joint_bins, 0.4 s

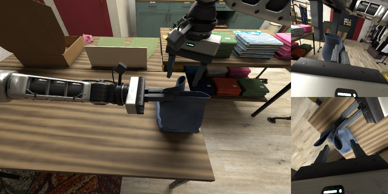R joints 99 35 -82 107 102 -100 -77, 397 -110 1115, -2 1 -100, 49 87 0, 68. L joints 82 39 -111 112 38 28 31, 356 -70 1083, -6 -100 4, -100 5 -4, 6. Torso joints 472. Base. Head 0 49. Camera 118 0 1343, 66 0 -75, 0 -100 0

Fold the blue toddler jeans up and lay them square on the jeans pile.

119 129 122 135 114 135 127 157 128 128 128 128 128 128 128 14 128 128 128 128 128 128
